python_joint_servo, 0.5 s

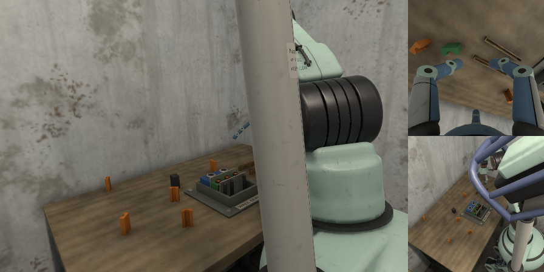R joints 41 48 69 7 58 -134, 455 -407 104, -1 2 -100, 0 100 2, 106, tips 0 -35 147, 31 18 146, -97 56 127. Torso joints 275. Base. Camera -226 421 397, 77 -59 -24, -62 -78 -6
arm.servo_j([0.715, 0.831, 1.211, 0.114, 1.018, -2.346])
arm.gripper.move(0.106)
arm.move_thumb(0.000, -0.035, 0.147)
arm.move_index(0.031, 0.018, 0.146)
arm.move_middle(-0.097, 0.056, 0.127)
torso.move(0.275)
base.move(0.000, 0.000, 0.000)

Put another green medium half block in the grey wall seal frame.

arm.servo_j([0.758, 1.023, 0.888, 0.111, 1.142, -2.410])
